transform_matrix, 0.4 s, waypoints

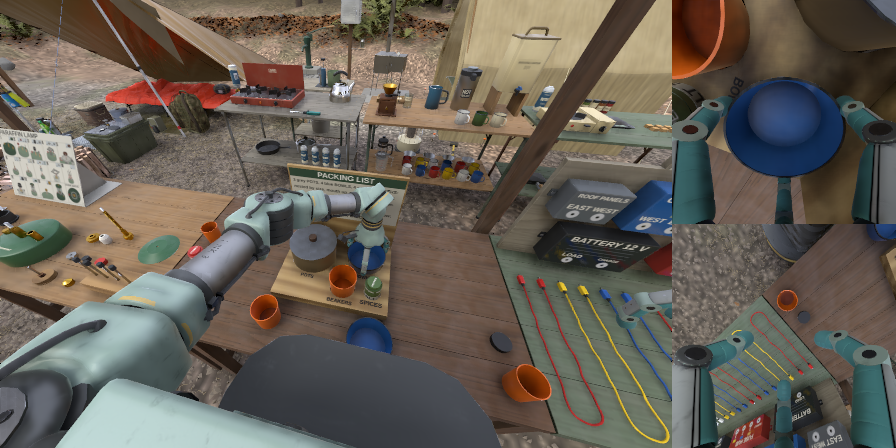R 312 -411 346, 0 0 -100, 94 34 0, 77, tips 0 -47 147, 41 24 146, -40 23 146. L 577 17 56, 0 0 -100, 50 86 0, 123, tips 0 71 148, 60 -34 148, -60 -34 148. Base. Head 13 45. Camera 106 17 671, 69 15 -71, 22 -98 0
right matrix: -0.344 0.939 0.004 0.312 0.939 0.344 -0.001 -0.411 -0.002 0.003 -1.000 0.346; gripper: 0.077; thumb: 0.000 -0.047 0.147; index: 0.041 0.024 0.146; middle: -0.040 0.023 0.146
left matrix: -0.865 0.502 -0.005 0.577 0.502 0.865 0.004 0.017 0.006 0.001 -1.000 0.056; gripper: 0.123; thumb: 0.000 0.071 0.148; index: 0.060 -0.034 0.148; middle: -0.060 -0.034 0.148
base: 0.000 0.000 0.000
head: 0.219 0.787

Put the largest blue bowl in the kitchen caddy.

right matrix: -0.344 0.939 0.004 0.312 0.939 0.344 -0.002 -0.412 -0.003 0.003 -1.000 0.346; gripper: 0.078; index: 0.041 0.023 0.146
left gripper: 0.137; thumb: 0.000 0.078 0.147; index: 0.066 -0.038 0.147; middle: -0.066 -0.038 0.147
head: 0.217 0.787
